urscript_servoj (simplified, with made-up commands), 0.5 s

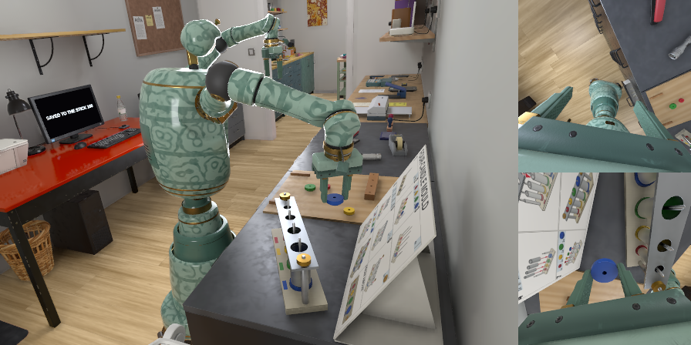R joints 45 120 -70 80 154 -86 89, 200 -690 158, 4 16 -99, -95 31 1, 45. L joints 135 24 -100 85 165 -122 103, 474 111 368, 0 0 -100, 0 -100 0, 110. Torso joints 308. Base. Camera -294 -1334 569, 38 84 -38, 89 -44 -8
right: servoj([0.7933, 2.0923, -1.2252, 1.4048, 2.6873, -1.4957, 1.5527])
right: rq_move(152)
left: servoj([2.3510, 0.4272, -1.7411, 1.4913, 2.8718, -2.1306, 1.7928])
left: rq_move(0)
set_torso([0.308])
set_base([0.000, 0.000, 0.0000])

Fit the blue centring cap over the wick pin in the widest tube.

right: servoj([1.1024, 2.1098, -1.4118, 1.0915, 2.6969, -1.8593, 1.1803])
right: rq_move(174)
left: servoj([2.3528, 0.4267, -1.7413, 1.4913, 2.8728, -2.1315, 1.7937])
set_base([0.000, 0.000, 0.0002])
